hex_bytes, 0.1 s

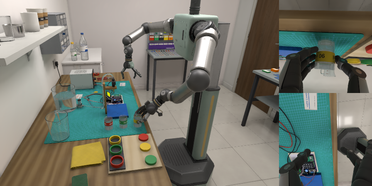R -88 573 1552, 0 100 0, 99 0 15, 80, tips 0 -50 145, 23 102 129, 0 48 146, -23 102 130. L 2 657 1011, -71 70 -6, 10 1 -100, 47, tips 0 32 145, 23 -27 146, 0 -32 147, -23 -29 146. Base. Camera 710, 0 42 91, 100 -1 0

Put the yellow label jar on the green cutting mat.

8008008008008008005DB8008008008008008008008008008008008007FD8058018008008009E7800800800800800800800800800800800800800800800
